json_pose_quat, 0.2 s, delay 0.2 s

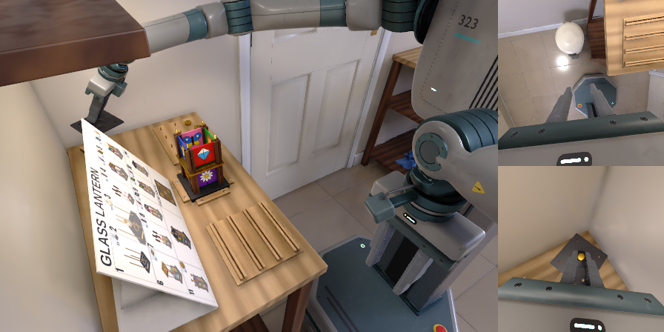R 792 -626 161, 48 -33 -82, -57 -82 0, 17. L 406 140 178, 0 0 -100, 6 -100 0, 46. Base. Camera 719 265 630, -33 -67 -66, -90 45 -1
{"right": {"position": [0.792, -0.626, 0.161], "rotation": [0.091, 0.910, -0.282, 0.290], "gripper": 0.017}, "left": {"position": [0.406, 0.140, 0.178], "rotation": [0.002, -0.999, -0.032, 0.001], "gripper": 0.046}, "base": [0.000, 0.000, 0.000]}

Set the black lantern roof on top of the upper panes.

{"right": {"position": [0.719, -0.545, 0.206], "rotation": [0.105, 0.893, -0.335, 0.280], "gripper": 0.009}, "left": {"position": [0.407, 0.140, 0.178]}}
